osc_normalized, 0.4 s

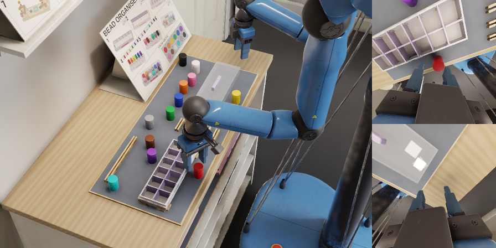R 404 -216 81, 0 0 -100, 70 -71 0, 46. L 357 341 81, 0 0 -100, -54 -84 -1, 46. Base. Camera -40 1305 1344, 28 -63 -72, -92 -40 -1

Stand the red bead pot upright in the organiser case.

[0.000, 0.000, 0.000, 0.000, 0.000, 0.000, 0.02, -0.044, -0.047, -0.017, -0.001, 0.006, -0.041, 0.03, 0.000, 0.000, 0.000]
